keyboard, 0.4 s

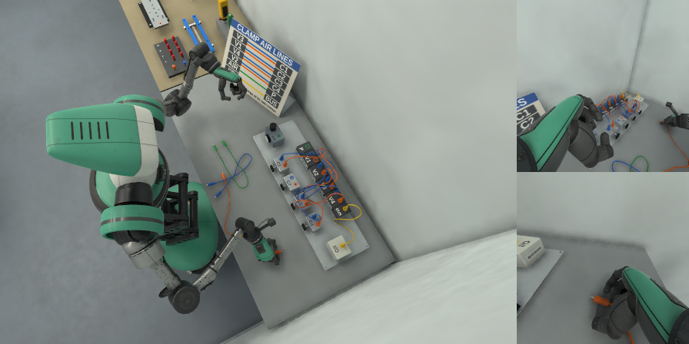R 83 1411 199, 48 87 12, 23 0 -97, 12, tips 18 28 106, 17 66 108, 7 44 75, -10 40 66, -21 39 60. L -90 1101 729, 15 71 -69, -98 20 0, 12, tips 17 -28 106, 17 -67 108, 7 -44 74, -10 -40 66, -21 -39 59. Base. Camera 1425, 0 93 37, 100 0 0

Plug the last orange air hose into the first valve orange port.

R> a2 f5 s5 L> x1
